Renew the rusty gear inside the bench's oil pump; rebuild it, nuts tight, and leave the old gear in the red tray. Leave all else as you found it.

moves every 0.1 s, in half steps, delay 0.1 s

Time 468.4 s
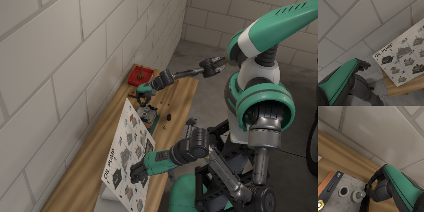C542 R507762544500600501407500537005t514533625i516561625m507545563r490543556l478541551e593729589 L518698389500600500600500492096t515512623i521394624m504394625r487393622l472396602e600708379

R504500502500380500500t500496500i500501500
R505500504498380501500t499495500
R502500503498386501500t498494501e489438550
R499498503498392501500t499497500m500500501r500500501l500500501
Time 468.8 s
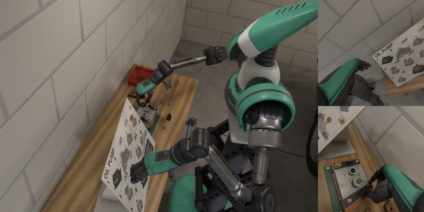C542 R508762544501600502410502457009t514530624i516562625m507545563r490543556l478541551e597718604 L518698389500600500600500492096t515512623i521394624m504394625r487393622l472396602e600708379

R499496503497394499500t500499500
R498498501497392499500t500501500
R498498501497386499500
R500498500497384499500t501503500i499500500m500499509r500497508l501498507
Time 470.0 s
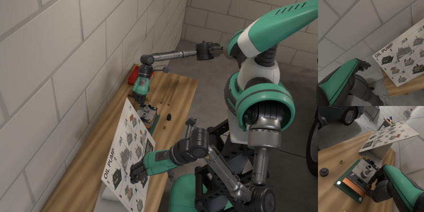C542 R508762544501600502472502404002t515534624i516559624m506544572r490540564l479539558e584712602 L518698389500600500600500492096t515512623i521394624m504394625r487393622l472396602e600708379

R501500497498616501500t501509498i501492498m500500497l501501498e569554493
R499502498500616500500t502510497i501490497m500500497r500501498l500500498e556572466
R498502501500620500500t503512496i502489496m500500497l500500498
R498502501503622501500t503513496i502488496r500501498
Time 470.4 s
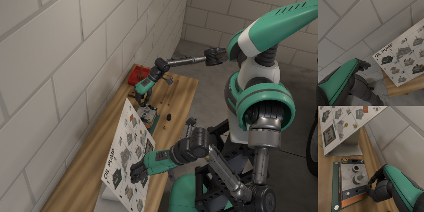C542 R508762544501600500411501454001t514535624i516558625m506544568r490541561l479540555e597720603 L518698389500600500600500492096t515512623i521394624m504394625r487393622l472396602e600708379

R498502501503624501500t503514495i502487495m500500498l500501498
R498502501503624501500i502486495r500500498
R498500501503594501500t501507498i501493498r500500499l500500499
R500500500502548499500t499500500i500501500m500500501r500500501l500499501
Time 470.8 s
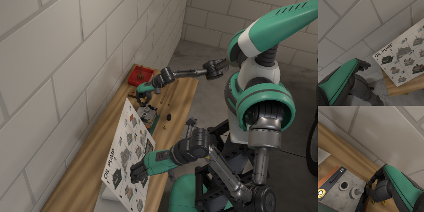C542 R508762544500600500407500536001t514535624i516558625m506544566r490541559l478541553e598731588 L518698389500600500600500492096t515512623i521394624m504394625r487393622l472396602e600708379

R500500500502516499500t500499500
Rt500499500i500502500
Rt501498500i500502500
hold
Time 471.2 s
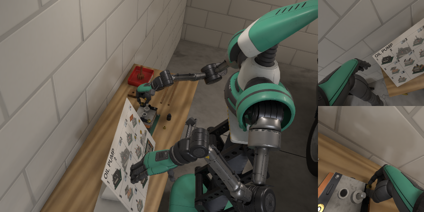C542 R508762544500600500412500547004t514533624i516560625m506544567r490541560l478540554e595734582 L518698389500600500600500492096t515512623i521394624m504394625r487393622l472396602e600708379

R500502500
hold
Rt500498500
hold
R501500502500474500500
R502500499502434499500
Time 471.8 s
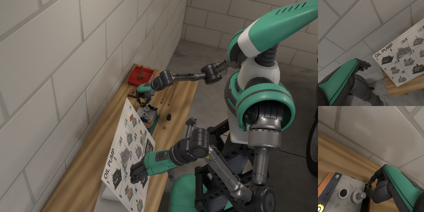C542 R507762544500600500411500546005t515533623i516561625m506544567r490541560l478540554e595734582 L518698389500600500600500492096t515512623i521394624m504394625r487393622l472396602e600708379

R503500501502406499500t499498500
R504502502500396500500t497497500
R503502505498394501500
R504502507498392501500t495494501
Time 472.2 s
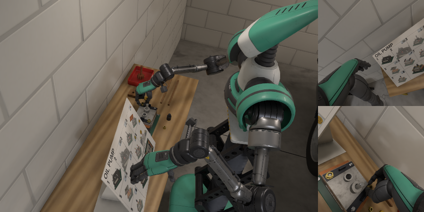C542 R508762543501600502401502484003t517535623i516561625m506544567r490541560l478540554e598728594 L518698389500600500600500492096t515512623i521394624m504394625r487393622l472396602e600708379

R503500505497392499500t496495501
R499496503496394501500t499499501
R498498501496394501500t501502500
R500498500498394501500
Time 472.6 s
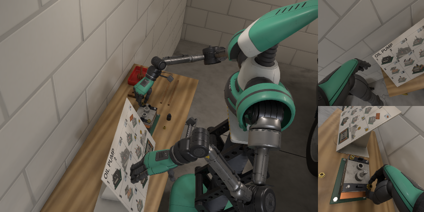C542 R508762544501600502438502421009t513529624i516562625m506544567r490541560l478540554e595718603 L518698389500600500600500492096t515512623i521394624m504394625r487393622l472396602e600708379

R500498500498394501500
R500496500497394499500t501499501i499500500m500499503r500499503l501500502
R498496501497420499500t502503501i500497501m500499507r500499506l501499506
R500498500500460500500t501503501
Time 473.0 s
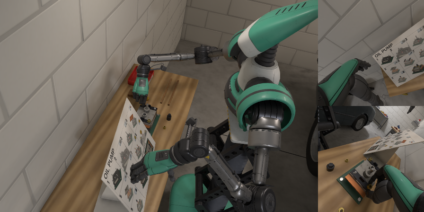C542 R508762544501600500507500400007t514531624i516562625m506544568r491541561l479540555e582715597 L518698389500600500600500492096t515512623i521394624m504394625r487393622l472396602e600708379

Rt501501500i500499500
R501500502500502500500t501508498i501493498l500501500
R501500502500532500500i501493497m500500498r499500498l500500498
R500500500502576499500t501509498i501493498m500500497r500500497l500500497
